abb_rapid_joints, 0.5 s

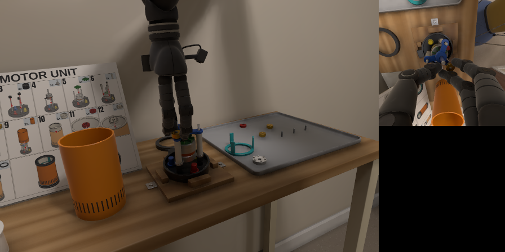R joints 94 21 -116 122 -67 -9 38, 549 -20 135, -1 0 -100, -87 50 1, 5, tips 0 -11 176, 15 31 178, -15 2 175. Torso joints 899. Base. Camera 163 308 307, 68 -66 -32, -71 -70 -7
MoveAbsJ [93.7,21.0,-115.6,121.8,-67.5,-9.2,37.8], vmax, fine, tool0;
g_MoveTo 5.3;
Set_thumb [0.0,-11.3,176.2];
Set_index [15.2,31.0,178.4];
Set_middle [-15.2,2.2,174.9];
Set_torso [898.6];
Set_base [0.0,0.0,0.0];

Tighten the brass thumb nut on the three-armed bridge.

MoveAbsJ [93.2,20.9,-115.5,121.6,-68.2,-9.8,42.9], vmax, fine, tool0;
g_MoveTo 0.0;
Set_thumb [0.0,7.9,166.6];
Set_index [15.2,12.1,173.4];
Set_middle [-15.2,-7.1,171.4];
Set_base [0.1,0.0,0.0];
